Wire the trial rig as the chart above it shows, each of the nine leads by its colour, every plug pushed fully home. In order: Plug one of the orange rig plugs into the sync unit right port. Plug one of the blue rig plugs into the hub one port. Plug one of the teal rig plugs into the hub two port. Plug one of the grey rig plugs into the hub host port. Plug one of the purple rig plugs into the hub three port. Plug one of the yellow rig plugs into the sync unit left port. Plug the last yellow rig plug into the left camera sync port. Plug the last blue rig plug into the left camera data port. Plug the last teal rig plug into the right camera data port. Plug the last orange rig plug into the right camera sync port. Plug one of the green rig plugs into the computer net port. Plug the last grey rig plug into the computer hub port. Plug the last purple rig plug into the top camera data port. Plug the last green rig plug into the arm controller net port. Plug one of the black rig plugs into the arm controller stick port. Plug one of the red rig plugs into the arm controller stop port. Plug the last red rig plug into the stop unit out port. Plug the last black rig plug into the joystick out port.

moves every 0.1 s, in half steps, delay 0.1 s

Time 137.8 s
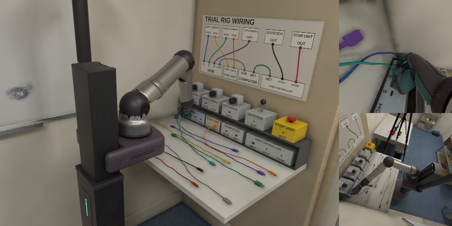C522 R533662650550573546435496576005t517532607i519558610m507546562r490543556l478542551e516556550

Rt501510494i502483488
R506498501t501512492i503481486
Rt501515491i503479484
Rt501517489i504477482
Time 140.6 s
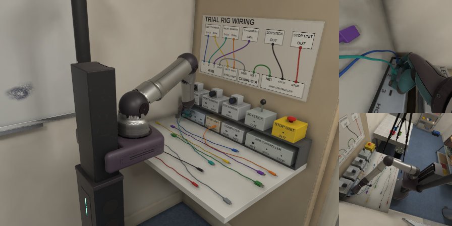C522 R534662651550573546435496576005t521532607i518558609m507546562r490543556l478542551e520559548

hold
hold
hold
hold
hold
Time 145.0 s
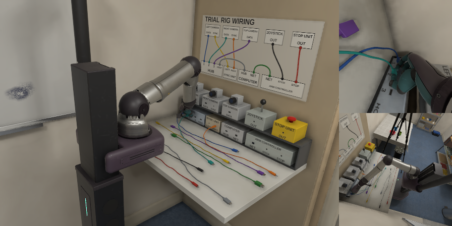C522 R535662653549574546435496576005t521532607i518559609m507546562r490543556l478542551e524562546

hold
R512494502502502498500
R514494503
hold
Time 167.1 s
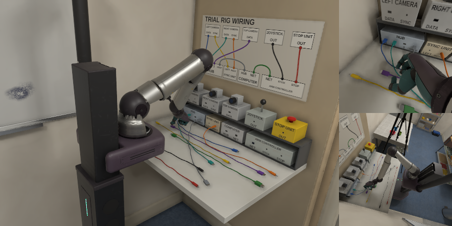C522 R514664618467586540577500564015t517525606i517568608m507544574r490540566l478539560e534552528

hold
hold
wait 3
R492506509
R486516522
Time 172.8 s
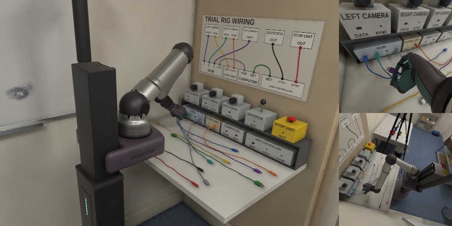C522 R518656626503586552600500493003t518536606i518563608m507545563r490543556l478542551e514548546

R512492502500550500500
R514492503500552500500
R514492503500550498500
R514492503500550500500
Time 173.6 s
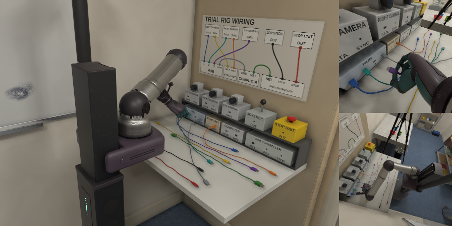C522 R523654628530586542581500442003t518536606i518563608m507545563r490543556l478542551e508556555

R542522527500544500500
R554536537500534500500
R555542539500522500500
R550540534
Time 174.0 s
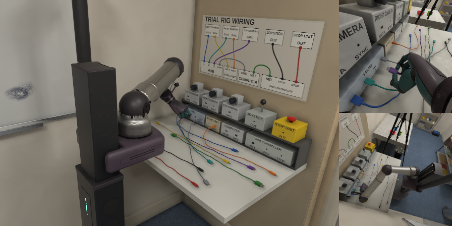C522 R530658632538586534566500425003t518536606i518563608m507545563r490543556l478542551e505566560

R538532526500504498500
R529524520
R518514512
hold
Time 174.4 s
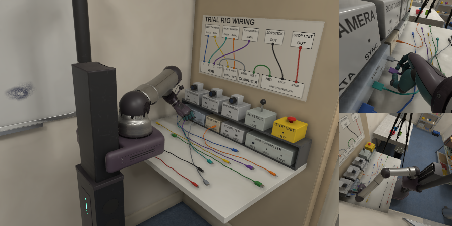C522 R536663637540586532563500422003t518536606i518563608m507545563r490543556l478542551e503577563

R504500501
hold
hold
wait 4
R502498502497492504500
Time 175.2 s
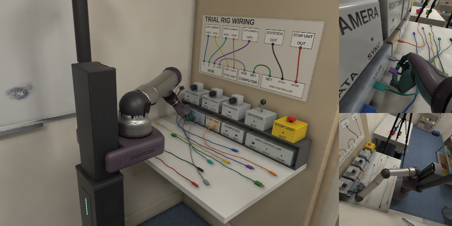C522 R537664637540586532563500423003t518536606i518563608m507545563r490543556l478542551e503579564

R505498507495484507500
R507498507495484507500
R509498506
R507498505
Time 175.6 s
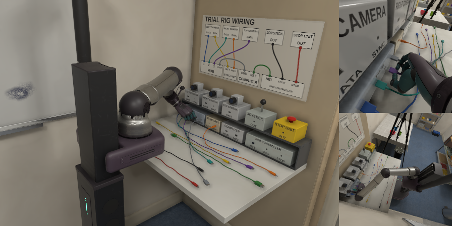C522 R538664639535588533568500427003t518536606i518563608m507545563r490543556l478542551e504578563

R507496504
R507498504
R507498504
R508498502504498503500
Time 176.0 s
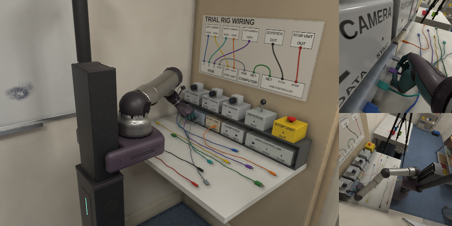C522 R539664639534588533569500428003t518536606i518563608m507545563r490543556l478542551e504579563

R507496504506498503500
R507496504506500503500
R507496504
hold
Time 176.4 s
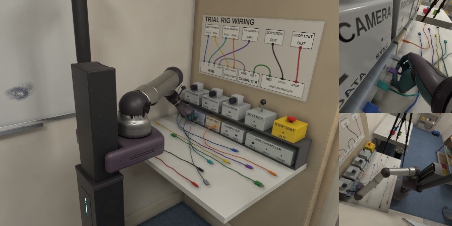C522 R539664640533588534569502428003t518536606i518563608m507545563r490543556l478542551e505578563

hold
hold
hold
hold
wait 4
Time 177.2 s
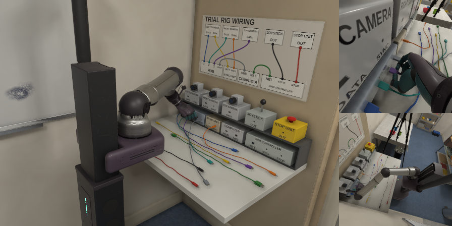C522 R539664640533588535569503428003t517536606i518563608m507545563r490543556l478542551e505578563

R508496500502492500500
R513494498506486503500
R513494498507486504500
R514494501507492504500
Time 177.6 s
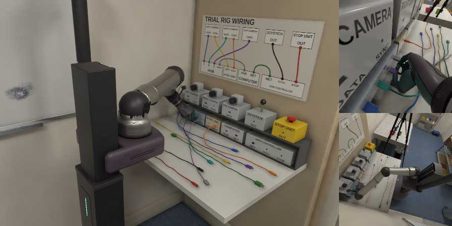C522 R539664640531588537572504431003t517536606i518563607m507545563r490543556l478542551e506577562

R511494506506510503500
R508496512502524502500
R506496509502526500500
R507498507500516500500
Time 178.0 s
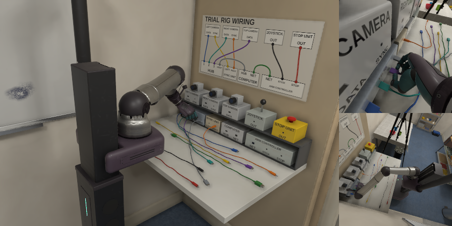C522 R540663640531587538568507427003t517536606i518563608m507545563r490543556l478542551e507576561

R506498499500500500500
R507498497500488500500
hold
hold
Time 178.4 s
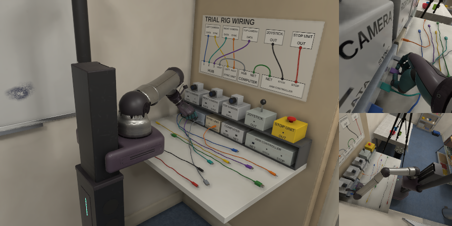C522 R540664641532587537567507426003t517536606i518563607m507545563r490543556l478542551e506578562

R504498499502496500500
hold
hold
hold
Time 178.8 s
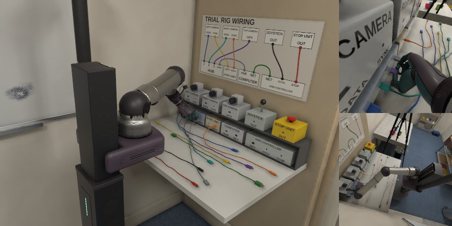C522 R540664640531587538569507428003t517536606i518563607m507545563r490543556l478542551e507577561

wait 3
R509498498502492502500t504522484i504479487
R511496498506486503500
R515496499506486503500
R516496503504494501500
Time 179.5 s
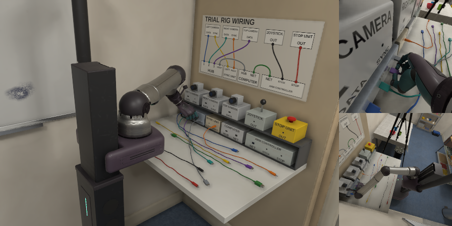C522 R540664640529587540571508430003t518536606i519563607m507545563r490543556l478542551e508575561

R512498511502510500500
R509500514502526500500
R507500516502526500500
R509498514502516500500
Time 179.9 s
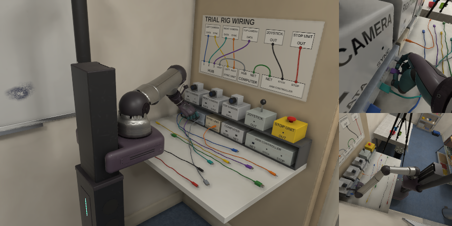C522 R541663641529587540569509429003t516536605i519564608m507545563r490543556l478542551e508576561

R512498511502500500500t507521487i503478486
R515498507502488500500
R513498505502486500500
hold
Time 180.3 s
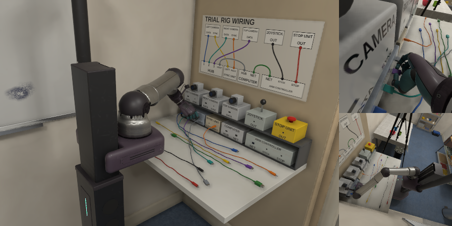C522 R542663642531587539566509425003t515537605i518565608m507545563r490543556l478542551e507579562

hold
hold
hold
R510496502502492500500
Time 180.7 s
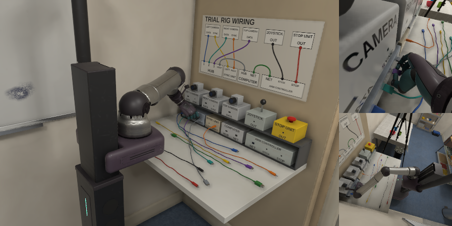C522 R542663642530587540569509428003t516537605i518564608m507545563r490543556l478542551e508578561

R512496502502486500500
R512496502502486500500
R513496505502492500500
R512496511502510500500
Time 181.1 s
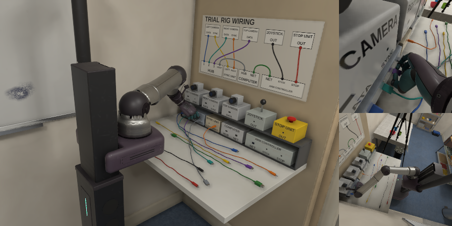C522 R542663642528587542573510432003t517537605i518564608m507545563r490543556l478542551e509576560

R509496514502524500500
R509498514502526500500
R508498510500516500500
R509496506500500500500
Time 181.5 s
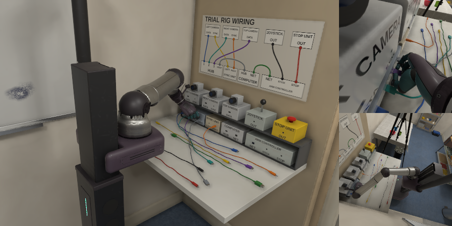C522 R543663643532587539565510425003t517536605i518564608m507545563r490543556l478542551e506580562

R510496502500488500500
R512496500502486500500
hold
hold
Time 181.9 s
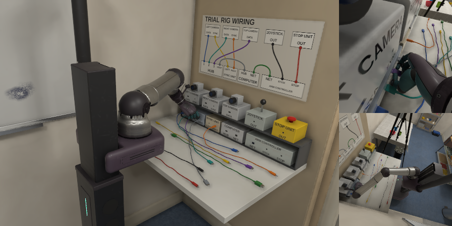C522 R543663643530587540568510428003t518536606i518564608m507545563r490543556l478542551e507580562

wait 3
R511496504
hold
R513496507
hold
Rt503522486i505478486
